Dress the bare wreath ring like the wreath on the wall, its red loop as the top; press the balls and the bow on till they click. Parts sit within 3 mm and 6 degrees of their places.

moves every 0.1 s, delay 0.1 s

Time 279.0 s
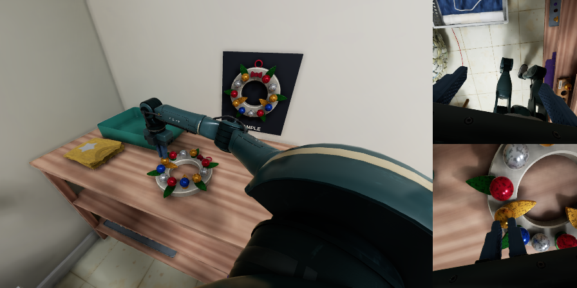C535 R448610379500600500590500456011e515563346 L407545240500600499565501576110e400503167 E450535

hold
R500501500
R500504500
R500507500
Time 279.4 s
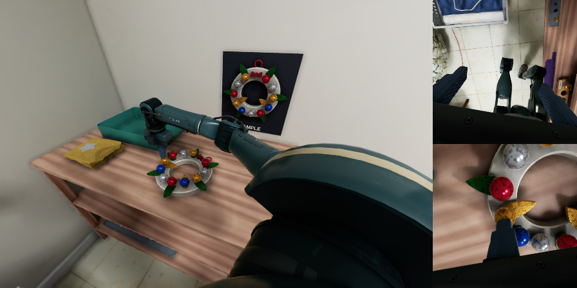C535 R448610379500600500590500456000e515563346 L407544240500600499565501576110e400503167 E450535

R500509500
R500511500
R501515500500500499500
R501517500
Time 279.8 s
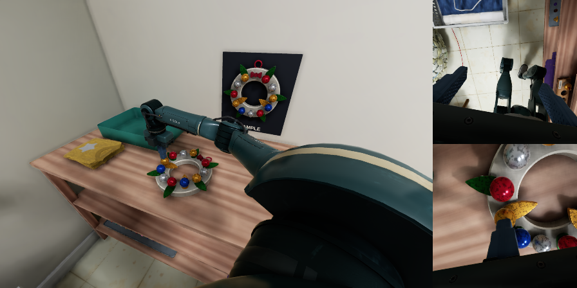C535 R447611379499600500590501456000e514564346 L407544240500600500565501576110e400503167 E450535

hold
hold
R501520500
R501522499
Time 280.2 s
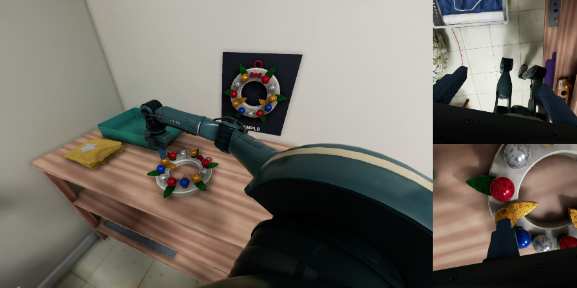C535 R447611379499600501590501456000e514564346 L407545240500600500565500576110e400503168 E450535

R501522500
hold
hold
R501508500
R501497500
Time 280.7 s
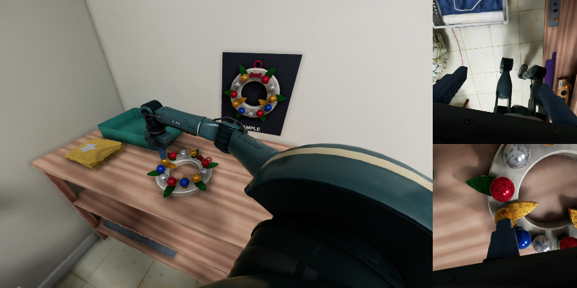C535 R447611380499600501590501456000e514564347 L407545240500600500565500576110e400503168 E450535

R501494500
R500493499
R500488499
R502481500
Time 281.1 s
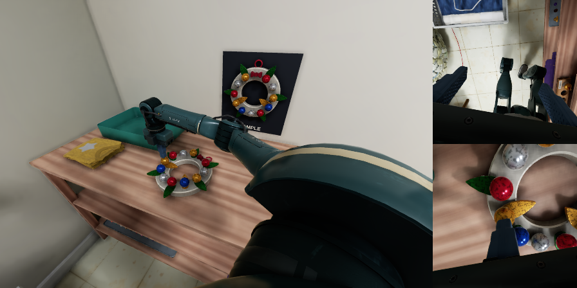C535 R448609379500600500590500456000e514563346 L407544240500600500565501576110e400503167 E450535

R513474500
R525474499500500500540
R538479499500500500540
R548488499499500500540
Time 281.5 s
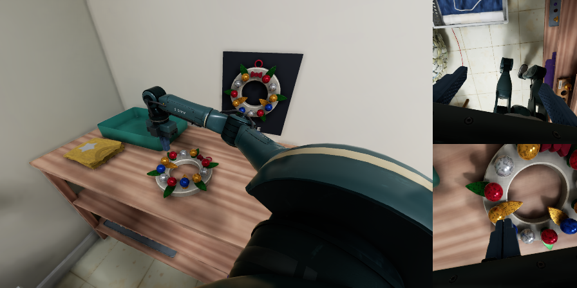C535 R455599378500600500590500456005e520560348 L407544240500600500565501576110e400503167 E450535

R554494498499500500540
R555496498499500500540
R555497498500500500540
R555497498500500500534
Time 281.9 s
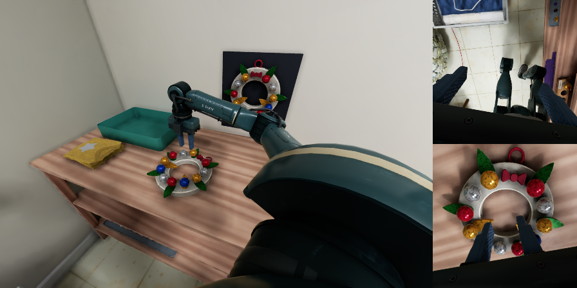C535 R477596378500600500590500456041e541559350 L407544240500600499565501576110e400503167 E450535

R555497498
R555497498
R555497498
R554498498
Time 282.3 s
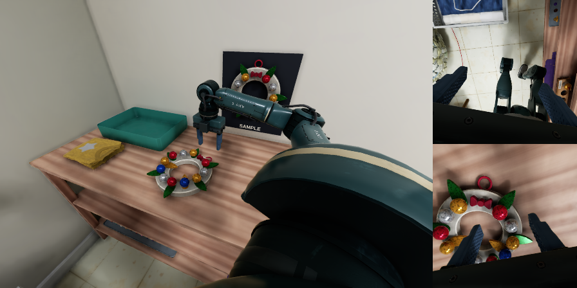C535 R501594376500600501590500456070e564555346 L407544240500600499565501576110e400503167 E450535

R549499498
R542500498
R532501499
R523500500
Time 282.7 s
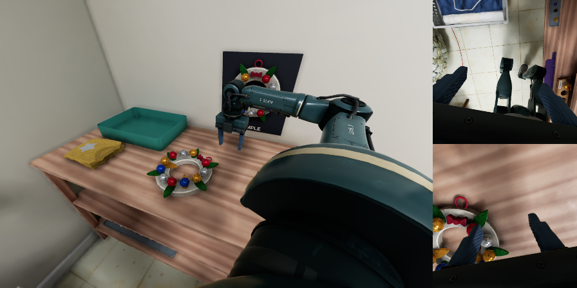C535 R518594376500600500590500456070e582544337 L407544240500600499565501576110e400503167 E450535

R512500500
hold
hold
hold
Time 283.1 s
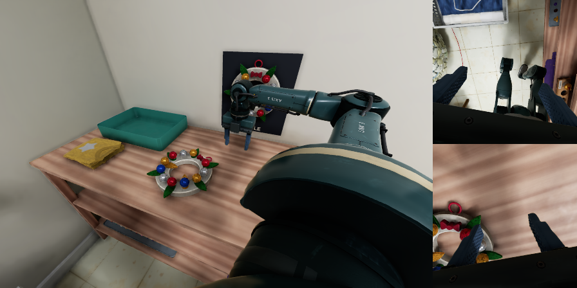C535 R525594375500600500590500456070e586540333 L407544240500600499565501576110e400503167 E450535

hold
hold
hold
hold
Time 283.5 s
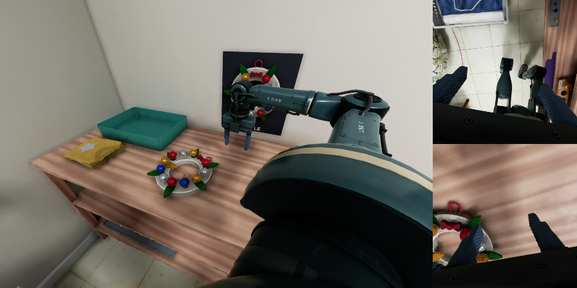C535 R524594375500600500590500456070e586541334 L407544240500600499565501576110e400503167 E450535

hold
hold
hold
hold
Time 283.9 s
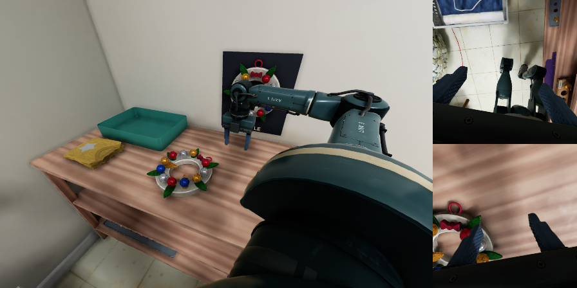C535 R524594375500600500590500456070e586541334 L407544240500600499565501576110e400503167 E450535

done
